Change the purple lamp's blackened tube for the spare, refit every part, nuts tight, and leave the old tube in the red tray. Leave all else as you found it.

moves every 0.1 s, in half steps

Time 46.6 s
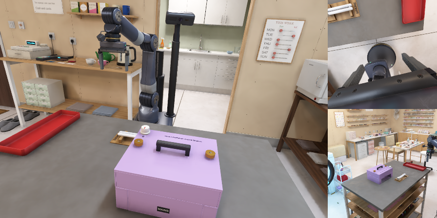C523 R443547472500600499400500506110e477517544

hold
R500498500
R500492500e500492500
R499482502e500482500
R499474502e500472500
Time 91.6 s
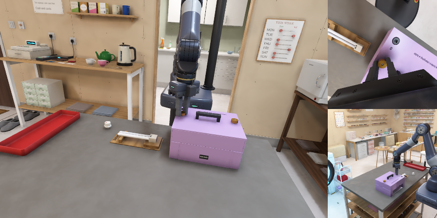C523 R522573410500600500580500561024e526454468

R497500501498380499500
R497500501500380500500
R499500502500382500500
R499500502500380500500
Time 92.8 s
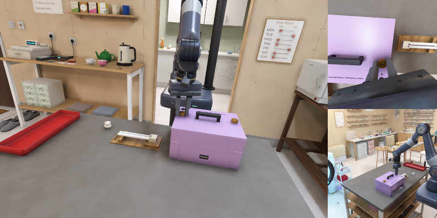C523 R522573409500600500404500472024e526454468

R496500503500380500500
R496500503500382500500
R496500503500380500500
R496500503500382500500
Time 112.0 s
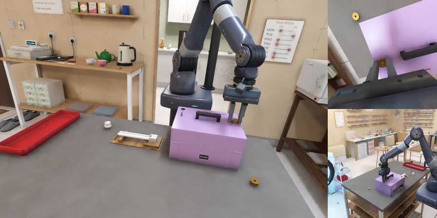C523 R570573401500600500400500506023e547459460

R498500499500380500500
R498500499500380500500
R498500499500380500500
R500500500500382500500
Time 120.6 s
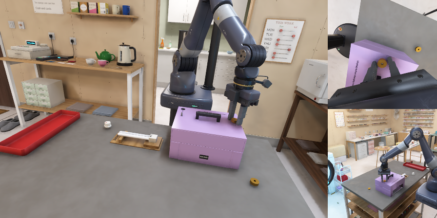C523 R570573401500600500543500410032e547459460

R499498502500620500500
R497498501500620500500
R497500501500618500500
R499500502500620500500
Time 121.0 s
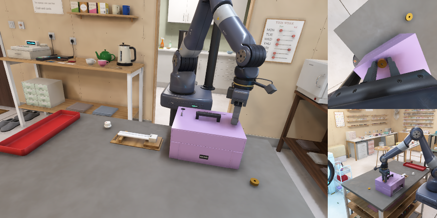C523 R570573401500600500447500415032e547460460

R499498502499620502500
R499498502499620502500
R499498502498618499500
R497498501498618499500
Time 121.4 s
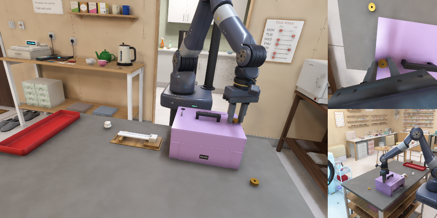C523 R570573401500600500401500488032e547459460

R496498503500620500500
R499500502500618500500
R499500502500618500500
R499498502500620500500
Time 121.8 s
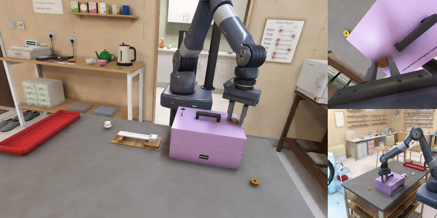C523 R570573401500600500427500569032e547460460

R497498501500620500500
R497498501499620502500
R499498502499618502500
R499498502500620500500
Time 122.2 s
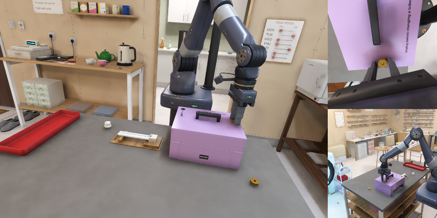C523 R570573401500600500508500600032e547460460

R498498504498618499500
R496500503499610502500
R499500502499572502500
R499500502500526500486
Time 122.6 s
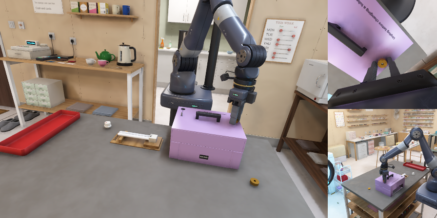C523 R570573401500600500566500575031e547460460

hold
R497498501
hold
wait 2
R497498501500452500500
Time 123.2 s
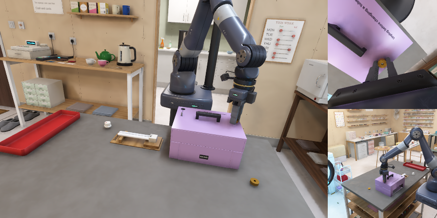C523 R570573401500600500566500575024e547460460

R497498501500402500500
R497498501501382498500
R497498501501382498500
R497498501501382498500
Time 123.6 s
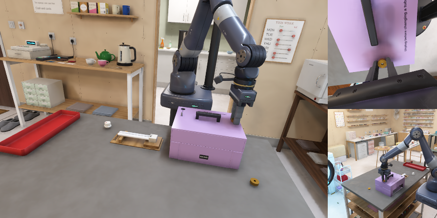C523 R570573401500600500493500600024e547459460

R497498501500380500500
R497498501500382500500
R497498501500380500500
R498498499501380498500
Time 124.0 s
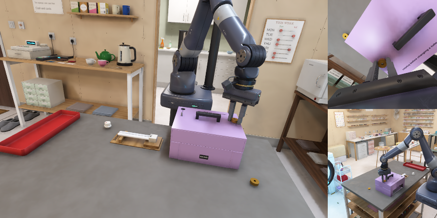C523 R570573401500600500418500557024e547459460

R498498499501382498500
R498498499500380500500
R498498499498382499500
R498498499498382499500
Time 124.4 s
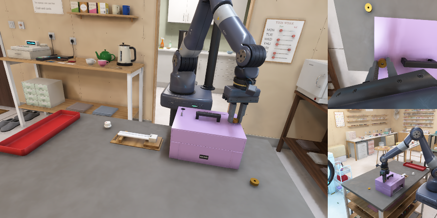C523 R570573401500600500404500473024e547459460

R498498499500382500500
R500498500501380498500
R500498500501380498500
R500498500501382498500
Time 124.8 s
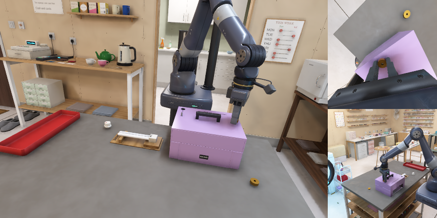C523 R570573401500600500460500408024e547459460

R500498500500380500500
R500498500500382500500
R500498500501380498500
R499498502501380498500
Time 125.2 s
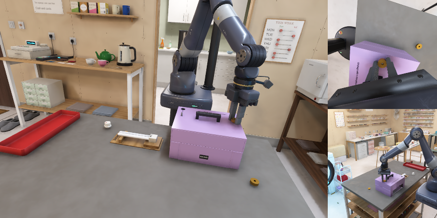C523 R570573401500600500546500411024e547459460

R499498502501380498500
R499498502500380500500
R499498502500390500500
R499498502501430498500
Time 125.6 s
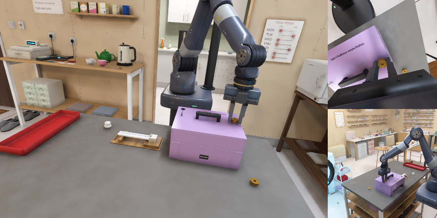C523 R570573401499600500597501477024e547459460

R499498502501474498510
R499498502500496500508
hold
hold
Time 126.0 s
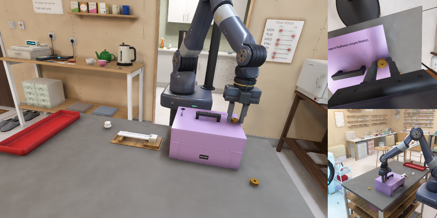C523 R570573401499600500599501488032e547459460

R497498501498508499500
R497498501498548499500
R499498502500594500500
R499500502500616500500
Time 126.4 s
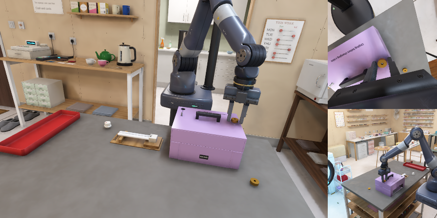C523 R570572401500600500589500455032e547459461

R499500502500620500500
R496498503500620500500
R497498501500618500500
R499498502499620502500
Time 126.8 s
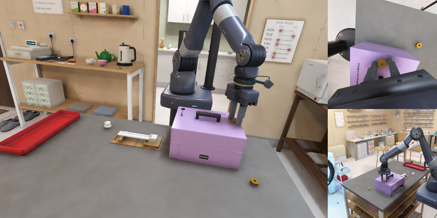C523 R570572401500600500521500402032e546459460

R499500502499620502500
R499498502500620500500
R497498501500620500500
R497498501500618500500
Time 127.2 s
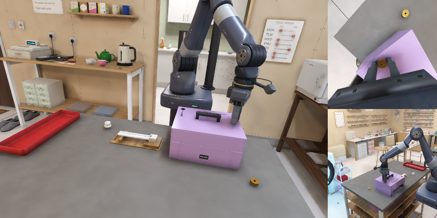C523 R570572401500600500438500422032e547459460

R498500504500620500500
R498500504499620502500
R499498502499618502500
R497498501498620499500
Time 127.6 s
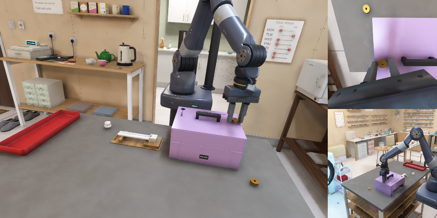C523 R570573401500600500400500499032e547459460

R497498501498618499500
R499498502500620500500
R499498502500620500500
R497500501500618500500
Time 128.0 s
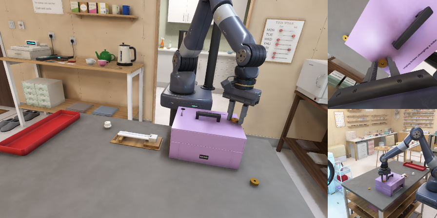C523 R570573401500600500436500577032e547459460

R497498501499612502500
R499498502499572502500
R499498502500526500487
hold
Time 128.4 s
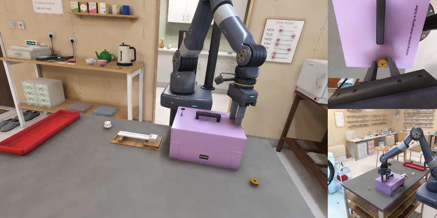C523 R570572401500600500485500599029e547459460

hold
hold
hold
hold
R497500501498450499500
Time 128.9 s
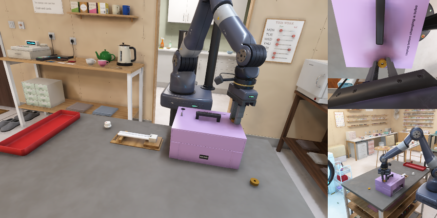C523 R570572401500600501481499598025e547459460

R497498501498400499500
R497498501500382500500
R497498501501380498500
R497498501501382498500
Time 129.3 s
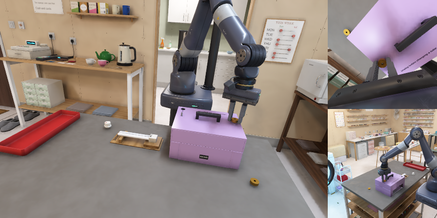C523 R570572401500600500418500558025e546459461

R497498501500382500500
R498498499500380500500
R498498499500378500500
R500498500501382498500
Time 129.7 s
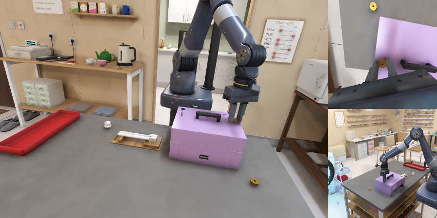C523 R570572401500600500407500462025e547459460

R500498500501382498500
R500498500499380497500
R500498500499380497500
R499498502500380500500
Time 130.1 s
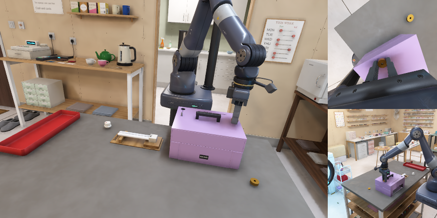C523 R570572401500600500470500404025e546459461

R499498502500382500500
R499498502501380498500
R497498501501380498500
R497500501500380500500
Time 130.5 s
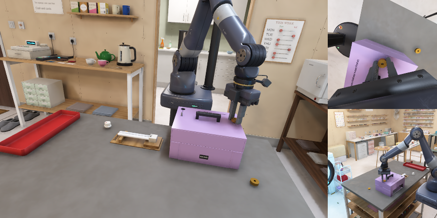C523 R570572401500600500556500417025e546459461

R499500502500382500500
R499498502500380500500
R499498502501388498500
R499498502501430498500
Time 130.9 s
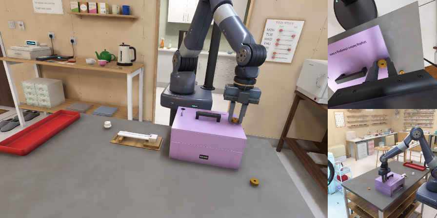C523 R570572401500600500599500485025e547459461

hold
hold
hold
R497496501
R497494501
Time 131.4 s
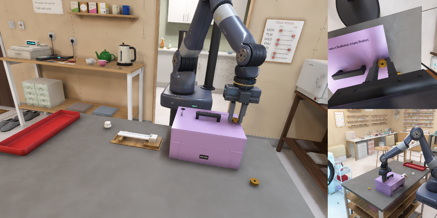C523 R570572401500600500599500488025e546459461

R499490502
R499488502
hold
R497496501
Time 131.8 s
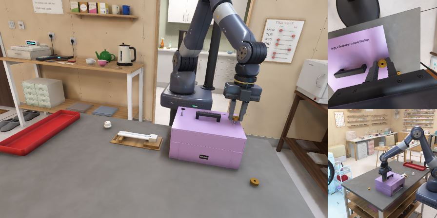C523 R570570401500600500599500488025e546459461

hold
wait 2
R499480502
R499464502500504500500
R504466502500532500500
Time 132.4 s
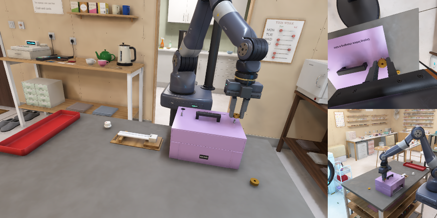C523 R570568401500600500599500488025e546458463

R509476500500562500500
R512486499499584502500
R514492498499600502500
R516496499500606500500
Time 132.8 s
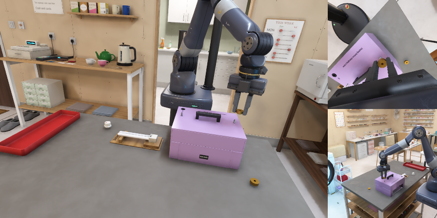C523 R573563400500600500576500434025e546457464

R514500498500606500500
R515502497500606500500
R515504497498606499500
R514506498497606501500
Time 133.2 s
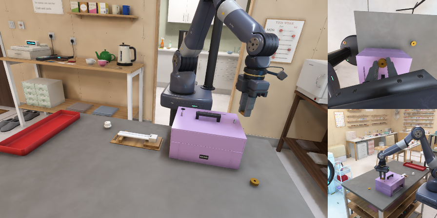C523 R577564399500600500507500400025e548458463

R516508499500606500500
R516508499500604500500
R514510498500606500500
R514512498500606500500
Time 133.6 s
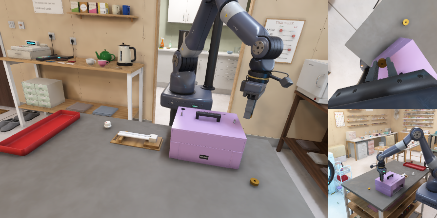C523 R580566399500600500434500425025e550460461

R514514498500606500500
R514516498500606500500
R514518498498606499500
R514520498498606499500
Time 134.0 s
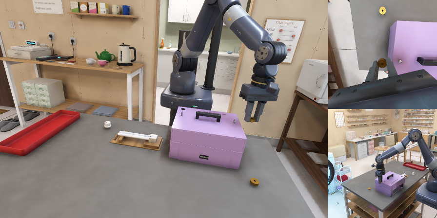C523 R584570398500600500400500495025e553462459

R514524498500606500500
R515526497500606500500
R516530499499606502500
R516536499499604502500
